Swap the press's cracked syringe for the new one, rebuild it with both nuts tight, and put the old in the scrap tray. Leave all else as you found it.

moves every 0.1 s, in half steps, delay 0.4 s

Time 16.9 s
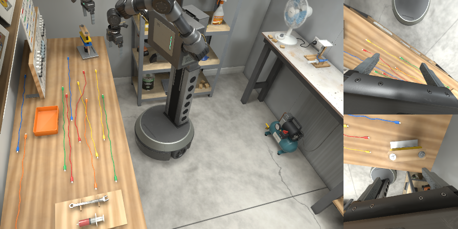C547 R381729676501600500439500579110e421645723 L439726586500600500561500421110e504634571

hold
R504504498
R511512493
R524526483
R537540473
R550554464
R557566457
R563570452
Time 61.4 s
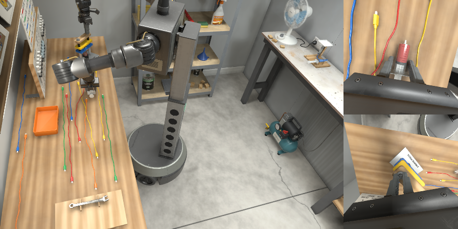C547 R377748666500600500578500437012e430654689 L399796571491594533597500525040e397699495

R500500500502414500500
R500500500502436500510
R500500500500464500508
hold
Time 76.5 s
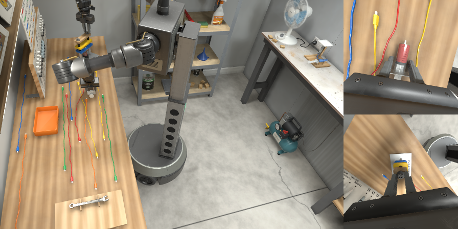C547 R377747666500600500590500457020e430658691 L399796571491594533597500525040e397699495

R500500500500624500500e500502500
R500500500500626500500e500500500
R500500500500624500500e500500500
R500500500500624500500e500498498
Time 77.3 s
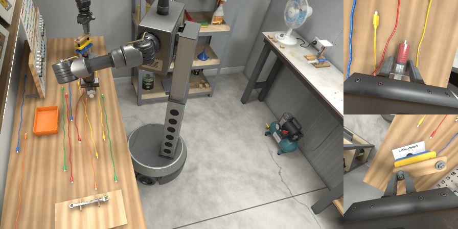C547 R377747666500600500439500421020e430659691 L399796571491594533597500525040e397699495

R500500500500626500500e502498502
R500500500500624500500e500498498
R500500500500626500500e500500500
R502500500500626500500e502500504
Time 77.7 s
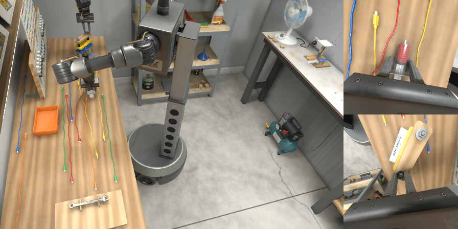C547 R377747666500600500400500498020e430659691 L399796571491594533597500525040e397699495

R502500500500626500500e500506504
R500500500500618500500e500500500
R500500500500576500500
hold
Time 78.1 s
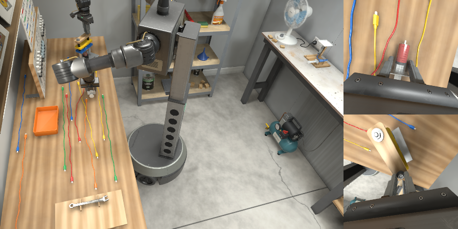C547 R377747666500600500436500577020e430659691 L399796571491594533597500525040e397699495

R500500500500504500500
hold
hold
hold
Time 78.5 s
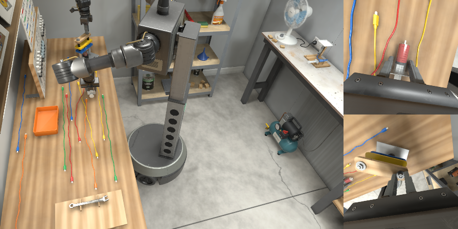C547 R377747666500600500497500600020e430659691 L399796571491594533597500525040e397699495

R500500500500500500488
hold
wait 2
R502500500500496500500
R502500500500470500495
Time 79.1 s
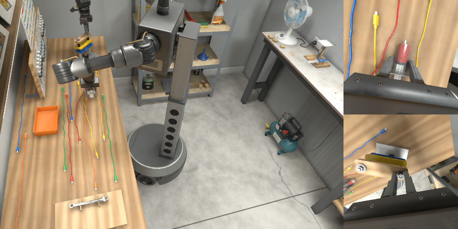C547 R377747666500600500498500600013e430659691 L399796571491594533597500525040e397699495

R502500500500440500500
R502500500500410500500e503476492
R502500500500390500500
R502500500500380500500
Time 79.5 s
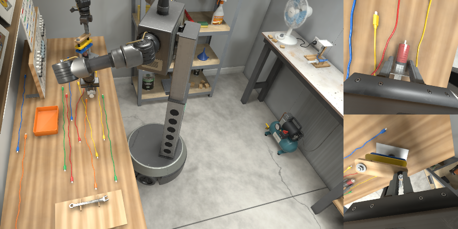C547 R377747666500600500490500599012e430659691 L399796571491594533597500525040e397699495

R502500500502376500500e501484492
R500500500502376500500e500496496
R500498500500376500500
R500498500500378500500e500500500
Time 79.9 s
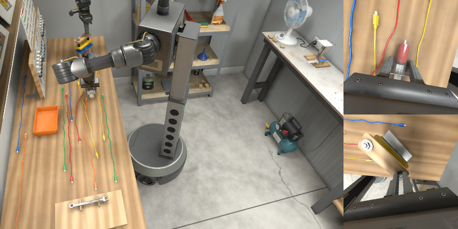C547 R377747666500600499426501567012e430654689 L399796571491594533597500525040e397699495

R500498500502376500500e500502500
R500498500500378500500
R500498500500378500500e500498500
R500498500500378500500e500500502
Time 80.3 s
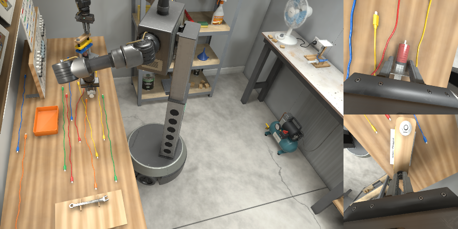C547 R377747666500600500401500485012e430653688 L399796571491594533597500525040e397699495

R500498500500378500500e500498500
R500498500500376500500e500500500
R500498500500376500500e502502504
R500498500500376500500e500500500
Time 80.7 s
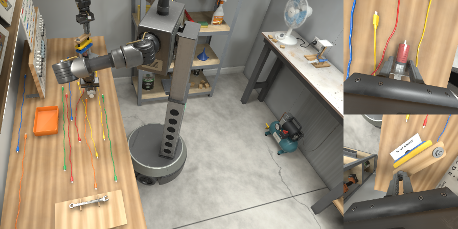C547 R377747666500600500448500414012e430653688 L399796571491594533597500525040e397699495

R500500500500376500500e500500500
R500500500500376500500e502498502
R500500500500378500500e502498502
R500500500500376500500e500500502
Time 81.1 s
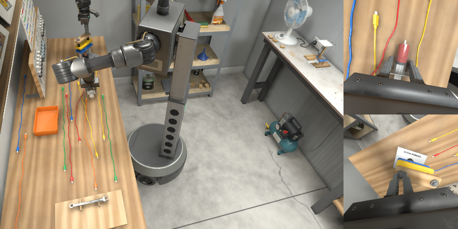C547 R377747666500600500533500405012e431653688 L399796571491594533597500525040e397699495

R500500500500378500500e500502502
R500500500500384500500e500500500
R500500500500394500500
R500500500500412500500
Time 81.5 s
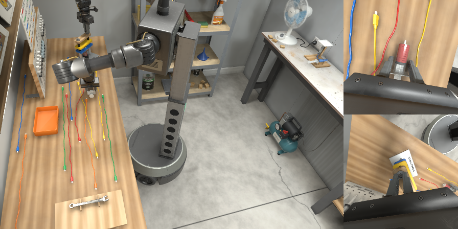C547 R377747666500600500594500465012e431653688 L399796571491594533597500525040e397699495

R500500500500436500510
R500500500502464500508
hold
hold
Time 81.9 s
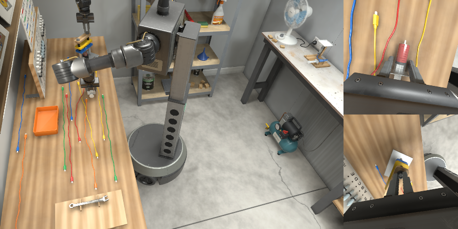C547 R377747666500600499592501538012e431651688 L399796571491594533597500525040e397699495

R502500500500508500500
R502498500500536500500
R500498500498570500500
R500500500498600500500
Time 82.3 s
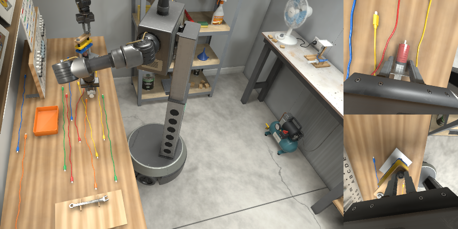C547 R377747666500600500585500552020e431650687 L399796571491594533597500525040e397699495

R500502500500618500500
R500500500500624500500
R500500500500624500500
R500500500500624500500e499520508
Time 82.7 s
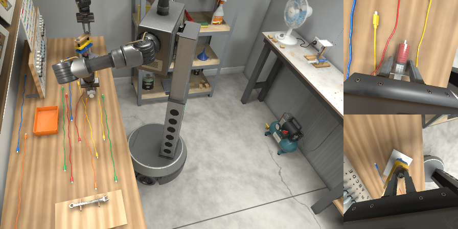C547 R377747666500600500598500521020e431652688 L399796571491594533597500525040e397699495

R502500500500626500500e498510502
R500498500500626500500e502498502
R502500500500624500500
R500500500500626500500e500500500
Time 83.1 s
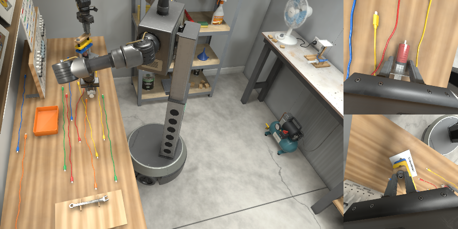C547 R377747666500600500571500430020e430658691 L399796571491594533597500525040e397699495

R500500500500626500500e500494496
R500498500500624500500e500496498
R502500500500626500500e500498498
R500500500500624500500
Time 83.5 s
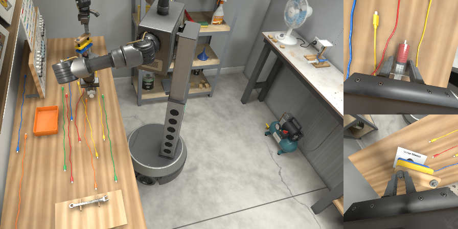C547 R377747666500600500490500401020e430659691 L399796571491594533597500525040e397699495

R500500500500624500500e500502500
R500500500500626500500e502494500
R500500500500626500500e502494500
R502500500500626500500e500500500
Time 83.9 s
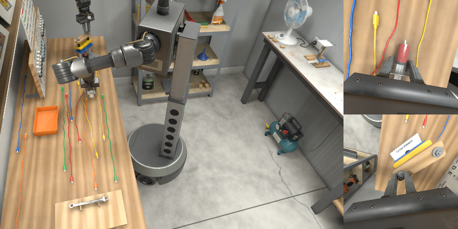C547 R377747666500600500416500445020e430659691 L399796571491594533597500525040e397699495

R502500500500626500500e500502502
R500500500500626500500e500500500
R500500500500624500500e500498498
R500500500500624500500e500502500
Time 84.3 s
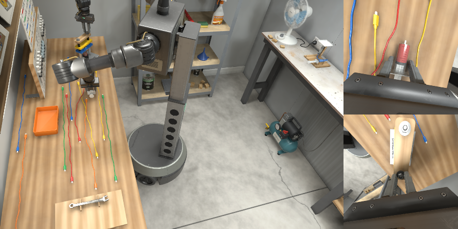C547 R377747666500600500405500531020e430659691 L399796571491594533597500525040e397699495

R500498500500618500500e502498502
R500498500500578500500
R500500500500530500500
hold
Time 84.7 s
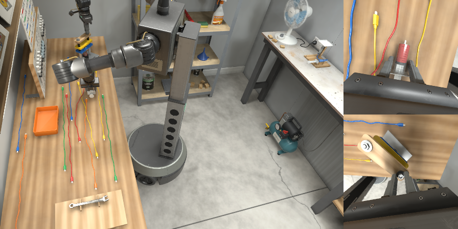C547 R377747666500600500464500593020e430659690 L399796571491594533597500525040e397699495

hold
hold
R502498500500500500488
hold
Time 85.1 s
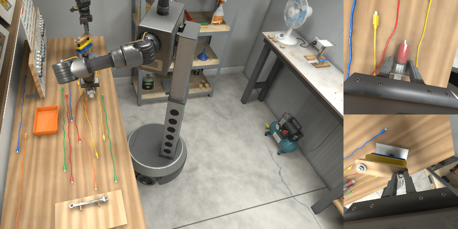C547 R377747666500600500498500600020e430659690 L399796571491594533597500525040e397699495

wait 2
R500500500
hold
R500500500500494500495
R500500500500464500500
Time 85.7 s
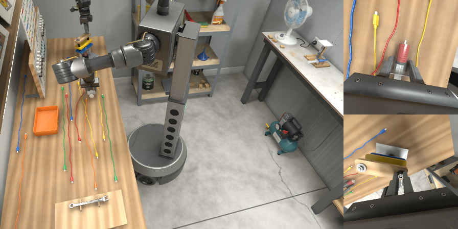C547 R377747666500600500498500600012e430659691 L399796571491594533597500525040e397699495

R500500500500430500500e501484494
R500500500500400500500
R500500500500382500500e503470488
R500500500500374500500e501480490
R500500500500376500500
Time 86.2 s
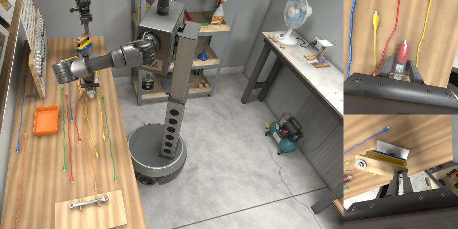C547 R377747666501600500474500596012e430657690 L399796571491594533597500525040e397699495

R500500500500374500500e500496496
R500500500500374500500e500500500
R502500500500374500500e500502502
R502500500500374500500e500502502
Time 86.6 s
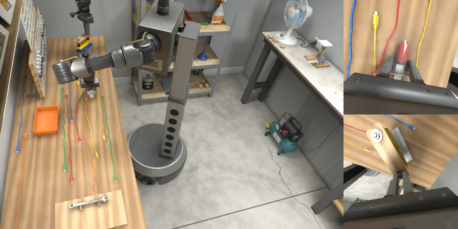C547 R377747666500600500410501543012e431653688 L399796571491594533597500525040e397699495

R502500500500374500500e500502502
R502500500500374500500e500502502
R502500500500376500500e500500500
R502500500500374500500e500500500
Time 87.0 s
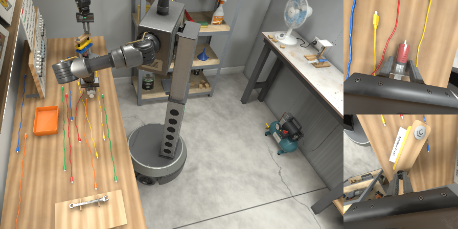C547 R377747666500600500410500457012e431653688 L399796571491594533597500525040e397699495

R502500500502376500500e500500500
R502500500500376500500e500498500
R502500500500374500500e500500502
R502500500500376500500e500500500
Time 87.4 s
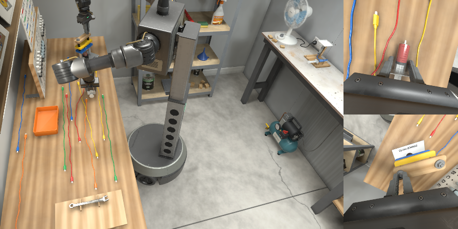C547 R377747666500600500478500403012e431653688 L399796571491594533597500525040e397699495

R502500500500376500500e500502502
R502500500500374500500e500500500
R500500500500374500500e500498498
R500500500502374500500e500500498
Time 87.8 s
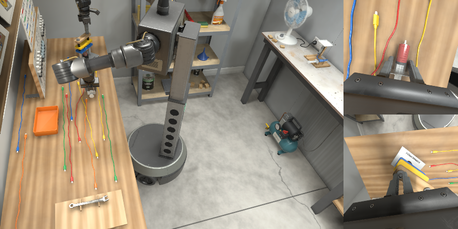C547 R377747666500600500561500421012e431653688 L399796571491594533597500525040e397699495

R500500500502374500500
R500500500500382500500
R500496500500424500500
R500492500500470500500
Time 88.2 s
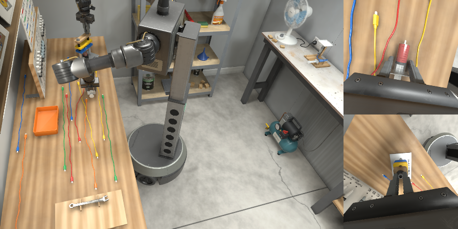C547 R377747666500600500600500499012e431652688 L399796571491594533597500525040e397699495

hold
hold
hold
R502488500 L502488496
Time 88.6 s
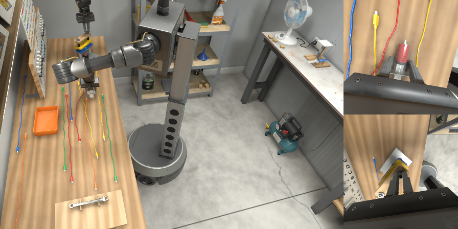C547 R377746666500600500585500552012e431650687 L399796571491594533597500525040e397699495

R502478502500504500500 L503472492
R508476513500520500500 L503452488
R513484527500540500500 L505436487e496446482
R521492544500568500500 L503420492
R527500559500588500500 L503414496
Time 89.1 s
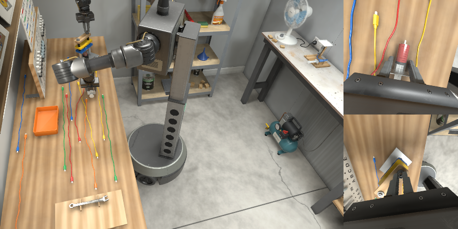C547 R377744666500600500585500552012e432648687 L399795570491594533597500525040e397697493

R532506565500600500500 L500430498
R532512565500602500500 L500454500
R529522557500602500500 L500480500
R524536549500602500500
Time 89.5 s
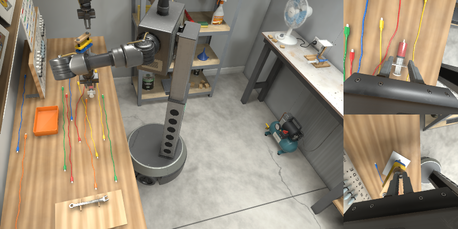C547 R380741672500600500598500519012e436649695 L400781568491594533597500525040e396685490

R517548538500602500500
R511560527500604500500 L500500500
R508568515500604500500
R505570507500604500500
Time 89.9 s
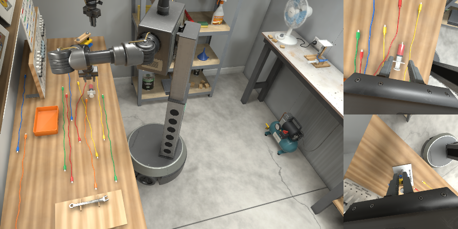C547 R386744684500600500590500457012e440653704 L400772568491594533597500525040e396681490

R502572500500604500500
R500572496500604502500e494558501
R498572496500604502500
R497570494500602502500
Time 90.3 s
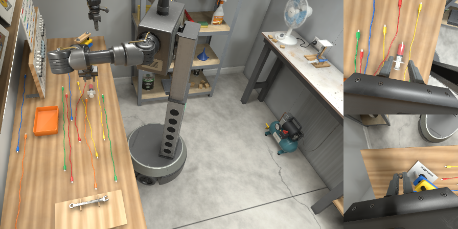C547 R389758690501600500529500404012e441668711 L400772568491594533597500525040e396680490

R497572494500604500500
R497572492500602500500
R497572490500602500500
R497570492500596500500
